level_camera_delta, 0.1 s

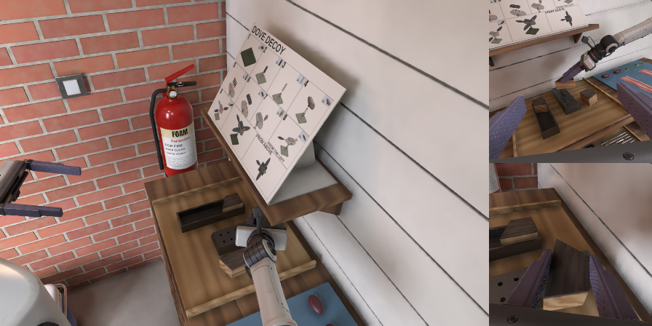R 68 789 674, 9 51 86, 99 0 -10, 51. L -434 605 603, 98 17 5, 4 4 -100, 128. Camera 901, 1 64 76, 100 -2 0

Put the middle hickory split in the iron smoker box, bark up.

R492498518501516501492 L500500500
